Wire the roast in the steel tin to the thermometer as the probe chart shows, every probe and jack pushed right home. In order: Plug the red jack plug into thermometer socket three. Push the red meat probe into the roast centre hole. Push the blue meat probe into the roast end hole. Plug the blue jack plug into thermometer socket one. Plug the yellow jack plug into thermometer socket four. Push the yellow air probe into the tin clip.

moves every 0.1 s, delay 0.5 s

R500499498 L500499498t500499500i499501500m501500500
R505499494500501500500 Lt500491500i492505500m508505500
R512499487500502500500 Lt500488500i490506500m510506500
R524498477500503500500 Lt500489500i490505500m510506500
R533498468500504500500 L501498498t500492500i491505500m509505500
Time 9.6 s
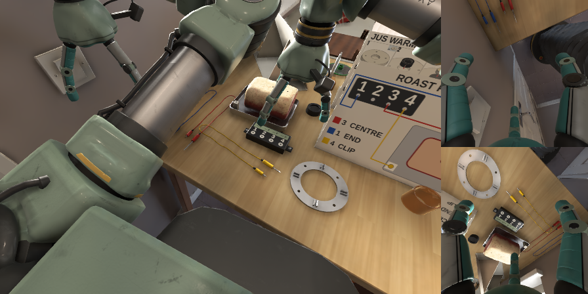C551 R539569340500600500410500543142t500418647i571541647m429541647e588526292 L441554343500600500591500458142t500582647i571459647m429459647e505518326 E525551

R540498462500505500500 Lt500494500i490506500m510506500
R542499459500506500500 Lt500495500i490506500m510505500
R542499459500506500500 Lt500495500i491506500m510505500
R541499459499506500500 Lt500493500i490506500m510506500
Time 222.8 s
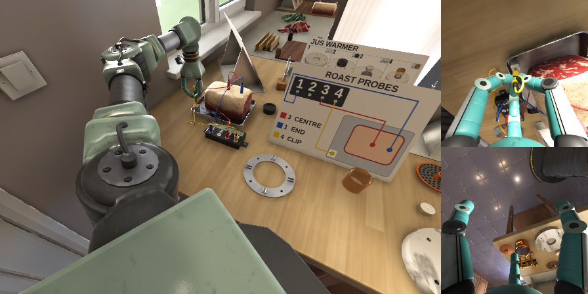C548 R623570184500600500485500599142t500418647i571541647m429541647e598539124 L472610428500600500528500596005t500512645i508494644m492494644e442550364 E557548

L499508499
L499508499
L499510499
L499511499
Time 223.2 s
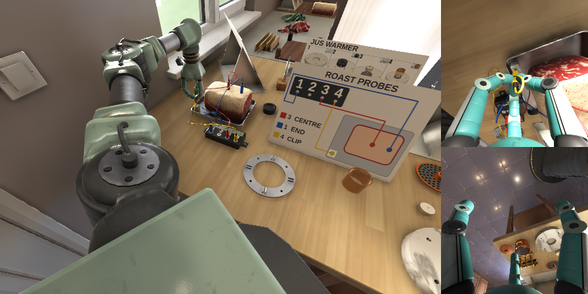C548 R623570184500600500485500599142t500418647i571541647m429541647e598539124 L472612428499600500528500596005t500512645i508494644m492494644e442551364 E557548

L499510500
L499508499
hold
L499505499
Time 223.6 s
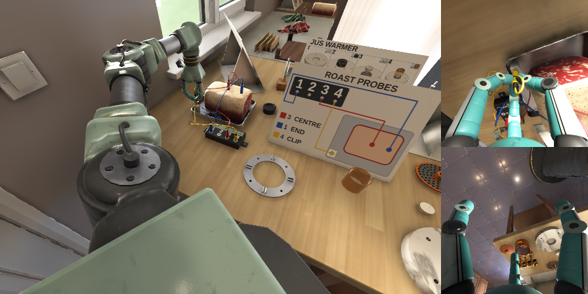C548 R623570184500600500485500599142t500418647i571541647m429541647e598539125 L472614428500600501528499596005t500512645i508494644m492494644e442551365 E557548

hold
hold
L499502499t500475484m529518474
L499499499t500482489i478514483m522514483
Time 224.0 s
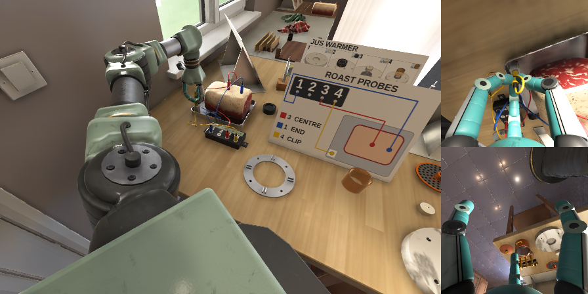C548 R623570184500600500485500599142t500418647i571541647m429541647e598539124 L472616428500600501528499596005t500512645i508495644m492494644e442552364 E557548

L499496499t500498498i496503496m504503496
L499493499t500509502i509496502m491496502
L499485499t500510502i511494502m489494502
L499476499t500510502i512494503m489494503
L499466498t500504500i506497501m495497501
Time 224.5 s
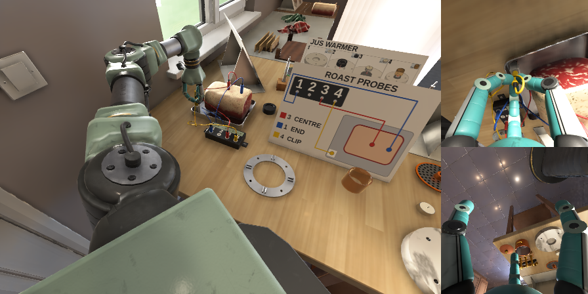C548 R623570184500600500485500599142t500418647i571541647m429541647e598539124 L472615428499600501528500596005t500512645i508495644m492494644e442552364 E557548

L499458497i501499500
L500447497t500499500
L500441496
L500442492
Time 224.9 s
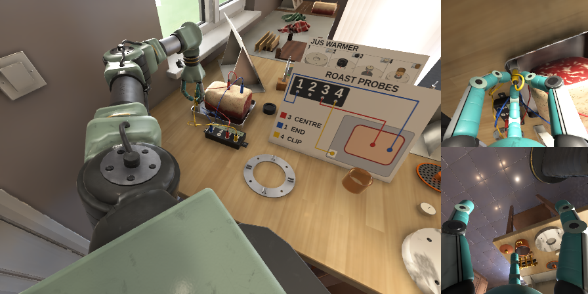C548 R623570184500600500485500599142t500418647i571541647m429541647e598539124 L472611428500600500528500596026t500522647i518490646m482489646e442551364 E557548

L499449488
L499462488
L499474490
L499486494
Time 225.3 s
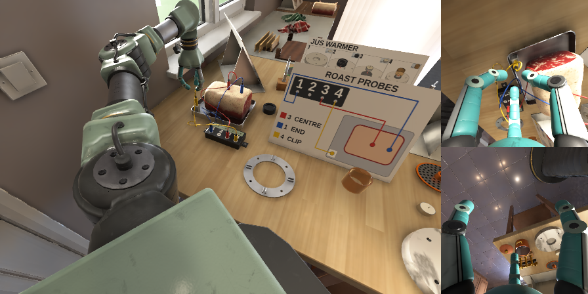C548 R623570184500600500485500599142t500418647i571541647m429541647e598539124 L472593427500600501528499596029t500523647i519489646m481489646e442546364 E557548

hold
L500498498
hold
hold
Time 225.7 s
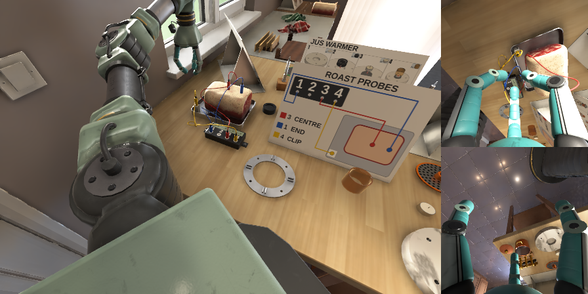C548 R623570184500600500485500599142t500418647i571541647m429541647e598539124 L472578424500600501528499596029t500522647i519489646m481489646e442543364 E557548

hold
hold
hold
L499498498
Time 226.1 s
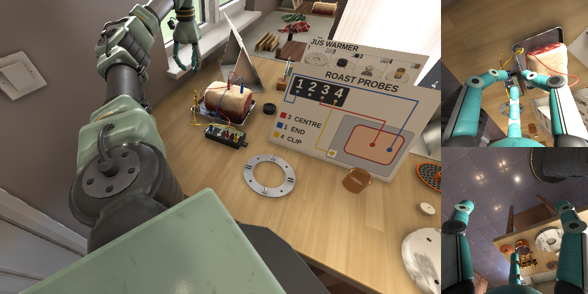C548 R623570184500600500485500599142t500418647i571541647m429541647e598539124 L472577423500600500528500596029t500522647i519489646m481489646e442542364 E557548

hold
hold
hold
hold
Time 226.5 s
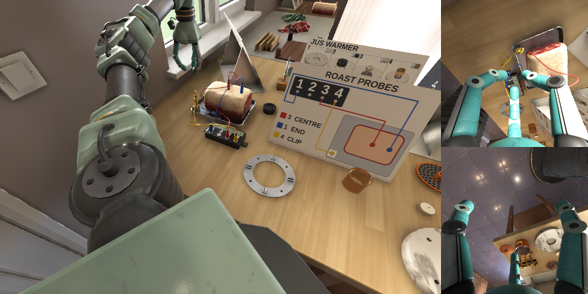C548 R623570184500600500485500599142t500418647i571541647m429541647e598539124 L472577423500600500528500596029t500522647i519489646m481489646e442542364 E557548

hold
hold
hold
hold
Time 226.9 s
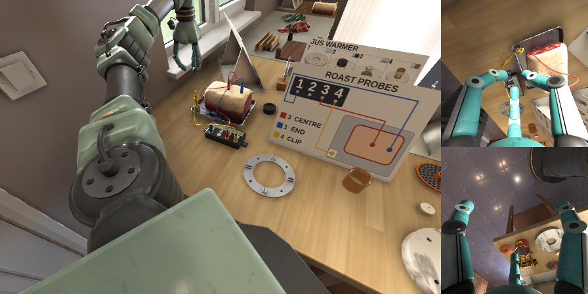C548 R623570184500600500485500599142t500418647i571541647m429541647e598539124 L472577423500600500528500596029t500522647i519489646m481489646e442542364 E557548

done
